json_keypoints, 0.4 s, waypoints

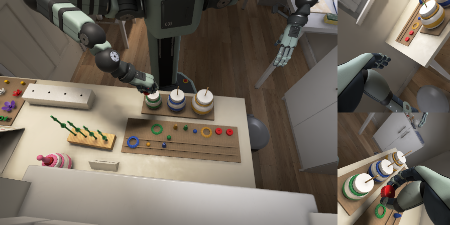R 420 -198 919, 2 1 -100, 18 98 2, 23, tips 13 20 104, 20 55 105, 6 56 105, -9 35 47. L 398 352 961, 0 0 -100, -86 51 0, 81, tips 12 21 97, 18 -100 98, 4 -100 99, -10 -101 95. Base. Camera 817 -226 1478, -45 14 -88, 25 97 2
{"right": {"points": [417.1, -199.6, 1039.0, 415.9, -219.3, 918.7, 423.4, -177.2, 919.3], "thumb": [12.6, 19.9, 104.3], "index": [19.9, 55.0, 105.0], "middle": [5.5, 55.6, 104.9], "ring": [-8.6, 35.4, 46.9]}, "left": {"points": [397.6, 351.9, 1081.4, 354.5, 378.0, 961.4, 441.2, 326.9, 961.4], "thumb": [12.4, 21.3, 97.4], "index": [17.6, -100.4, 97.7], "middle": [3.7, -100.0, 99.1], "ring": [-10.4, -101.1, 95.5]}, "base": [0.0, 0.0, 0.000]}

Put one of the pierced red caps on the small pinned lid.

{"right": {"points": [387.0, -172.9, 1052.8, 388.0, -185.5, 932.7, 388.8, -157.4, 933.0], "thumb": [13.8, 32.1, 101.5], "index": [18.8, 48.3, 103.0], "middle": [5.4, 50.8, 103.6], "ring": [-8.5, 35.5, 46.8]}, "left": {"points": [397.6, 352.3, 1081.3, 354.6, 378.3, 961.3, 441.2, 327.2, 961.3], "thumb": [12.7, 22.3, 96.5], "index": [17.7, -100.3, 97.7], "middle": [3.8, -99.8, 98.9], "ring": [-10.3, -101.1, 95.7]}}
